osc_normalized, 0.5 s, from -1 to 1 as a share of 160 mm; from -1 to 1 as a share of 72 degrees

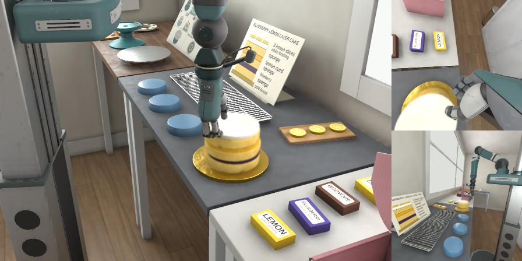R 389 -77 1017, 30 52 -80, -40 -69 -60, 30, tips 15 24 124, 21 70 125, 5 69 125. Camera 269 -979 1469, 6 89 -46, 100 -7 -1

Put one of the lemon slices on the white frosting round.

[-0.011, -0.020, 0.084, 0.000, 0.000, 0.000, 0.37, 0.000, 0.000, 0.000, 0.000, 0.000, 0.000, 0.000, 0.000, 0.000]
